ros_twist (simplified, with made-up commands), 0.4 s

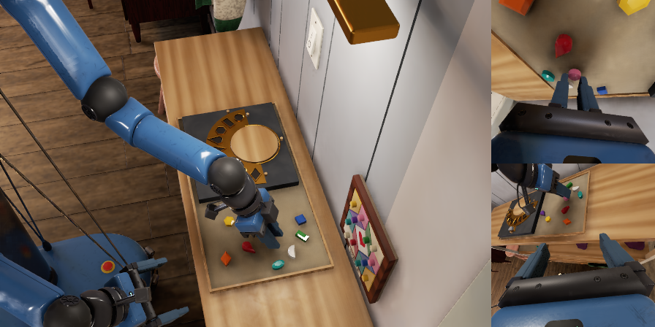R 497 -161 989, 49 66 -58, 64 -72 -28, 94. L 665 37 918, 46 -1 -89, 2 100 0, 21. Base. Camera 752 -556 1981, -15 58 -80, 97 25 0

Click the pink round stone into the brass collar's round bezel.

right_twist: {linear: {x: 0.000, y: 0.000, z: 0.000}, angular: {x: 0.00, y: 0.00, z: 0.00}}
right_gripper: {position: 0.094}
left_twist: {linear: {x: -0.058, y: 0.117, z: 0.090}, angular: {x: 0.00, y: 0.00, z: 0.08}}
left_gripper: {position: 0.000}
cmd_vel: {linear: {x: 0.000, y: 0.000}, angular: {z: 0.000}}
